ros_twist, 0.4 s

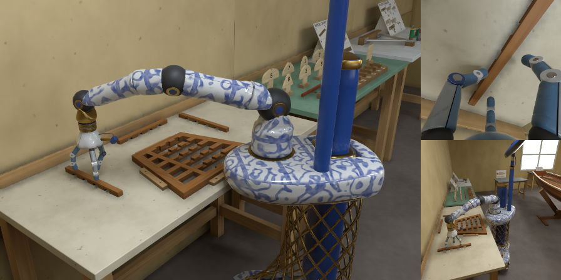R 676 -112 55, 0 1 -100, 74 68 1, 84, tips 0 -15 147, 58 34 146, -58 33 146. Base. Camera 472 1311 791, -14 -90 -42, -99 16 -1

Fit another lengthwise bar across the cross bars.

twist: {linear: {x: 0.007, y: 0.004, z: -0.072}, angular: {x: -0.03, y: 0.02, z: 0.00}}
gripper: {position: 0.084}
thumb: {thumb_x: 0.000, thumb_y: 0.000, thumb_z: 0.000}
index: {index_x: 0.000, index_y: 0.000, index_z: 0.000}
middle: {middle_x: 0.000, middle_y: 0.000, middle_z: 0.000}
cmd_vel: {linear: {x: 0.000, y: 0.000}, angular: {z: 0.000}}
